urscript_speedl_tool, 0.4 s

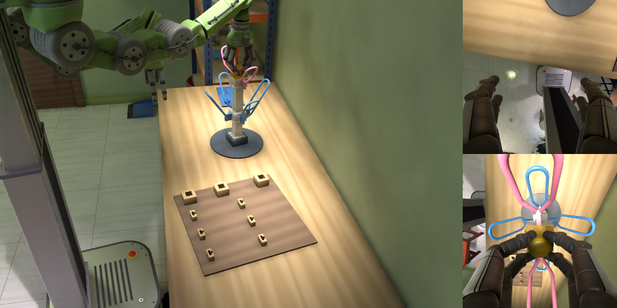R 36 609 1372, -2 100 -1, 91 2 42, 8, tips 20 -12 144, 18 12 144, -18 11 144, -18 -13 144. L -273 691 1371, 0 100 0, 33 0 -94, 126, tips 18 74 147, 18 -74 147, -18 -74 147, -18 74 147. Base. Camera 1737, 1 59 81, 100 -1 0

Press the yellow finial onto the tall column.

speedl(in_tool([0.000, 0.000, 0.003, 0.00, 0.00, -0.01]), a=5) # right
rq_move(203) # right
set_thumb([0.000, -0.072, 0.024]) # right
set_index([0.000, 0.089, 0.035]) # right
set_middle([0.000, 0.088, 0.033]) # right
set_ring([0.000, -0.089, 0.035]) # right
speedl(in_tool([0.000, 0.000, 0.000, 0.00, 0.00, 0.00]), a=5) # left
rq_move(0) # left
set_thumb([0.000, 0.000, 0.000]) # left
set_index([0.000, 0.000, 0.000]) # left
set_middle([0.000, 0.000, 0.000]) # left
set_ring([0.000, 0.000, 0.000]) # left
set_base([0.000, 0.000, 0.000])
